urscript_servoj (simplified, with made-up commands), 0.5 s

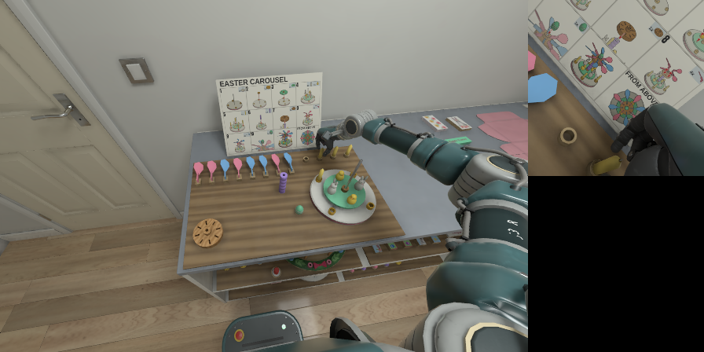R joints 72 56 -87 72 82 -39 2, 659 -333 62, 0 -1 -100, 97 26 0, 15, tips 15 26 124, 15 68 125, 6 43 74, -10 40 66, -21 40 59. Torso joints 755. Base. Camera 129 -17 619, 61 -9 -79, -15 -99 0
servoj([1.2569, 0.9794, -1.5183, 1.2524, 1.4369, -0.6748, 0.0356])
rq_move(216)
set_thumb([0.015, 0.026, 0.124])
set_index([0.015, 0.068, 0.125])
set_middle([0.006, 0.043, 0.074])
set_ring([-0.010, 0.040, 0.066])
set_little([-0.021, 0.040, 0.059])
set_torso([0.755])
set_base([0.000, 0.000, 0.0000])

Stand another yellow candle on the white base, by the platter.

servoj([1.2565, 0.9798, -1.5185, 1.2533, 1.4343, -0.6730, 0.0377])
rq_move(238)
set_thumb([0.015, 0.032, 0.124])
set_index([0.015, 0.062, 0.125])
set_middle([0.006, 0.044, 0.073])
set_base([0.000, 0.000, -0.0002])
